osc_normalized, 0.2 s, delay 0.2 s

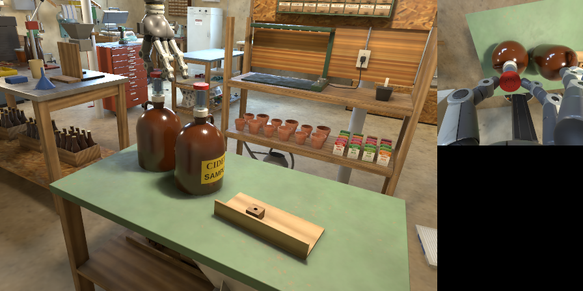R 681 268 350, 0 0 -100, 11 -99 0, 41, tips 0 -33 176, 30 105 171, 0 31 178, -30 105 171. Base. Camera 121 -600 538, 65 64 -41, 72 -69 4

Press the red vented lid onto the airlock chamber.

[0.000, -0.001, -0.021, 0.000, 0.000, 0.000, 0.68, 0.000, 0.067, -0.029, 0.000, -0.036, 0.020, 0.000, -0.095, -0.050, 0.000, -0.030, 0.016, 0.000, 0.000, 0.000]
